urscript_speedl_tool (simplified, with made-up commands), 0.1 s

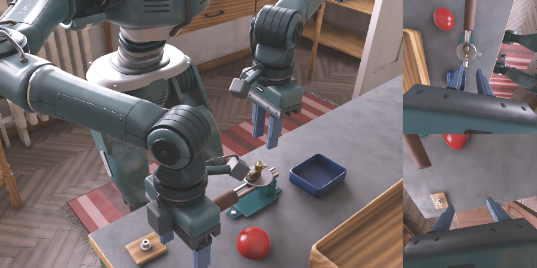R -26 493 405, 0 100 0, 61 0 -79, 74. L 119 442 632, 0 100 1, -52 -1 85, 30. Base. Camera 586, 0 57 82, 100 0 0

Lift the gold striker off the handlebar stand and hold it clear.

right: speedl(in_tool([0.000, 0.000, 0.000, 0.00, 0.00, 0.00]), a=5)
right: rq_move(83)
left: speedl(in_tool([0.045, -0.027, 0.022, -0.01, -0.01, -0.23]), a=5)
left: rq_move(185)
set_base([0.000, 0.000, 0.00])
